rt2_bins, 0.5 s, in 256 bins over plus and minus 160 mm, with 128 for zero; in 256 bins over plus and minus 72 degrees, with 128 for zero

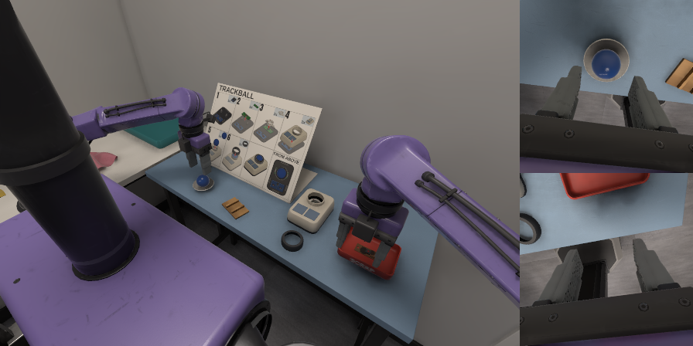R 361 -231 932, 1 0 -100, -6 -100 0, 62. L 426 290 887, 0 0 -100, -9 -100 0, 58. Base. Camera 15 -242 1348, 65 46 -61, 57 -82 -2

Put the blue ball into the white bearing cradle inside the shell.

0 128 128 128 128 128 128 87 128 128 103 128 128 128 97 128 128 128
